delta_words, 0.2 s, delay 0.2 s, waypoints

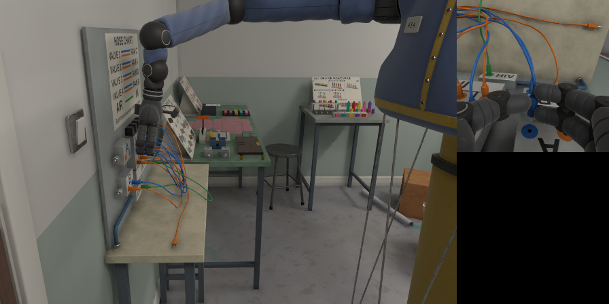R -259 365 1072, -16 99 -1, 6 0 -100, 3, tips 0 -14 159, 15 11 161, -15 13 162. Base. Camera 606, 0 32 95, 100 -1 0

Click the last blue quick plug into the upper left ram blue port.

R left 7 tipaway 0 close 3t500514491i500489494m500486492 B500500500
